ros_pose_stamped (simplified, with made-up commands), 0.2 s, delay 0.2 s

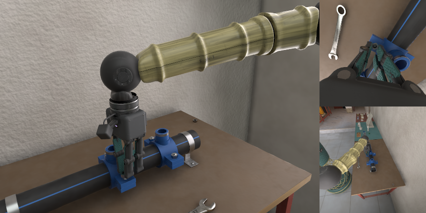R 726 -1 102, 0 1 -100, 97 22 1, 16. Camera 250 182 453, 80 -46 -37, -51 -86 -4
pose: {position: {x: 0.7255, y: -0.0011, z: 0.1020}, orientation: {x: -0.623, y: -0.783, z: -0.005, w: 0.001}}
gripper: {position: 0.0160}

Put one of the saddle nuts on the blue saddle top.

pose: {position: {x: 0.7256, y: -0.0015, z: 0.0983}, orientation: {x: -0.622, y: -0.783, z: -0.003, w: 0.001}}
gripper: {position: 0.0094}
